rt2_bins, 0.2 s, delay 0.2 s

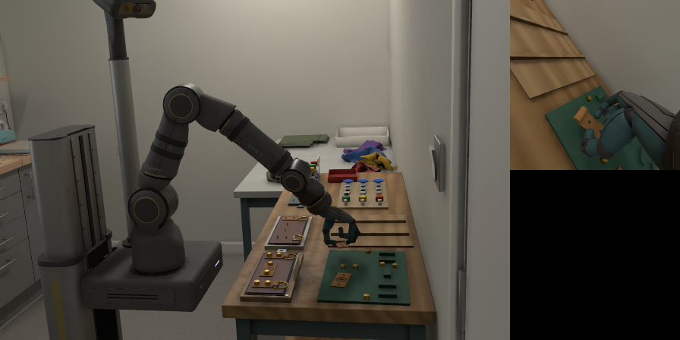R 511 67 38, 0 1 -100, 98 22 0, 12, tips 14 22 91, 15 56 92, 5 38 54. Base. Camera 585 -1309 546, -19 96 -22, 98 19 -6

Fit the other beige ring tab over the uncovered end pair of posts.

0 121 133 130 129 133 101 255 128 128 128 128 128 128 128 128 128 128 128 128
